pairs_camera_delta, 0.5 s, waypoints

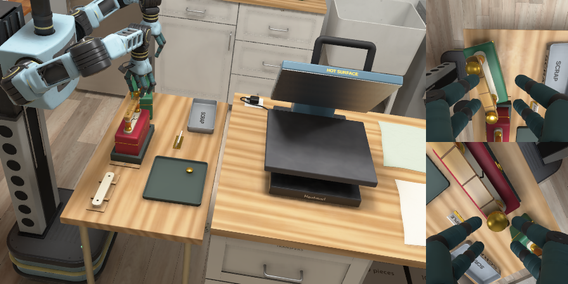R -269 -194 1639, -8 78 61, -76 -45 48, 36, tips 19 -26 131, 19 26 131, -19 26 131, -19 -26 131. L -253 -368 1794, -9 79 61, 99 14 -5, 44, tips 19 30 131, 19 -30 131, -19 -30 131, -19 30 131. Base. Camera 1090, 9 -78 -61

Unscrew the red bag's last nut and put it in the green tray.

R: position x=+0 y=+0 z=+0 rotation rx=+0.0 ry=-0.1 rz=-0.1 grip=-30 thumb thumb_x=+0 thumb_y=+13 thumb_z=-2 index index_x=+0 index_y=-18 index_z=-4 middle middle_x=+0 middle_y=-17 middle_z=-3 ring ring_x=+0 ring_y=+16 ring_z=-2 | L: grip=+1 thumb thumb_x=+0 thumb_y=+0 thumb_z=+0 index index_x=+0 index_y=+0 index_z=+0 middle middle_x=+0 middle_y=+0 middle_z=+0 ring ring_x=+0 ring_y=+1 ring_z=+0 | base forward=+0 left=+0 turn_left=+0.0
